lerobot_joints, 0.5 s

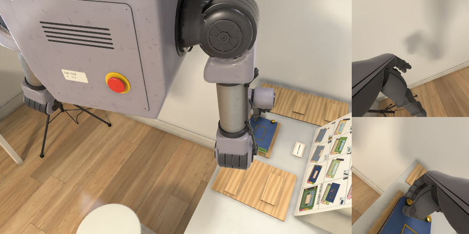R joints -7 8 89 3 -45 8, 434 -337 781, -1 -1 -100, 100 -10 0, 22, tips 15 28 124, 22 65 125, 5 66 126, -11 40 66, -27 37 59. L joints 0 21 100 19 -62 4, 487 386 893, 0 0 -100, -100 0 0, 96, tips 15 12 123, 26 -105 124, 5 -106 125, -16 -106 122, -40 -102 103. Torso joints 644. Base. Camera -405 -270 1619, 65 23 -73, 29 -96 -5
{"right_j1.pos": -7.2, "right_j2.pos": 8.2, "right_j3.pos": 89.0, "right_j4.pos": 2.8, "right_j5.pos": -45.4, "right_j6.pos": 7.6, "right_grip.pos": 23, "right_thumb_x.pos": 15.1, "right_thumb_y.pos": 28.2, "right_thumb_z.pos": 124.4, "right_index_x.pos": 22.1, "right_index_y.pos": 65.0, "right_index_z.pos": 125.1, "right_middle_x.pos": 5.0, "right_middle_y.pos": 65.8, "right_middle_z.pos": 125.5, "right_ring_x.pos": -11.3, "right_ring_y.pos": 39.9, "right_ring_z.pos": 65.6, "right_little_x.pos": -27.0, "right_little_y.pos": 37.5, "right_little_z.pos": 59.0, "left_j1.pos": -0.2, "left_j2.pos": 21.1, "left_j3.pos": 99.8, "left_j4.pos": 19.0, "left_j5.pos": -61.9, "left_j6.pos": 4.0, "left_grip.pos": 100, "left_thumb_x.pos": 15.0, "left_thumb_y.pos": 12.0, "left_thumb_z.pos": 123.1, "left_index_x.pos": 25.9, "left_index_y.pos": -105.5, "left_index_z.pos": 124.4, "left_middle_x.pos": 5.0, "left_middle_y.pos": -106.2, "left_middle_z.pos": 125.3, "left_ring_x.pos": -16.1, "left_ring_y.pos": -106.3, "left_ring_z.pos": 121.7, "left_little_x.pos": -39.7, "left_little_y.pos": -102.0, "left_little_z.pos": 103.2, "t1.pos": 643.9, "forward.pos": 0.0, "left.pos": 0.0, "turn_left.pos": 0.0}

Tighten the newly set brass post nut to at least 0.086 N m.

{"right_j1.pos": 1.1, "right_j2.pos": 21.2, "right_j3.pos": 83.0, "right_j4.pos": 52.8, "right_j5.pos": -62.8, "right_j6.pos": -60.2, "right_grip.pos": 24, "right_thumb_x.pos": 14.6, "right_thumb_y.pos": 27.7, "right_thumb_z.pos": 124.5, "right_index_x.pos": 22.3, "right_index_y.pos": 65.0, "right_index_z.pos": 125.1, "right_middle_x.pos": 5.0, "right_middle_y.pos": 66.5, "right_middle_z.pos": 125.7, "right_ring_x.pos": -11.4, "right_ring_y.pos": 39.9, "right_ring_z.pos": 65.7, "right_little_x.pos": -27.3, "right_little_y.pos": 37.6, "right_little_z.pos": 58.9, "left_j1.pos": -0.3, "left_j2.pos": 21.2, "left_j3.pos": 99.8, "left_j4.pos": 19.0, "left_j5.pos": -61.9, "left_j6.pos": 4.0, "left_grip.pos": 100, "left_thumb_x.pos": 15.0, "left_thumb_y.pos": 12.0, "left_thumb_z.pos": 123.1, "left_index_x.pos": 25.9, "left_index_y.pos": -105.4, "left_index_z.pos": 124.4, "left_middle_x.pos": 5.0, "left_middle_y.pos": -106.2, "left_middle_z.pos": 125.3, "left_ring_x.pos": -16.1, "left_ring_y.pos": -106.3, "left_ring_z.pos": 121.7, "left_little_x.pos": -39.7, "left_little_y.pos": -102.0, "left_little_z.pos": 103.2, "t1.pos": 643.8, "forward.pos": 0.2, "left.pos": 0.0, "turn_left.pos": 0.0}
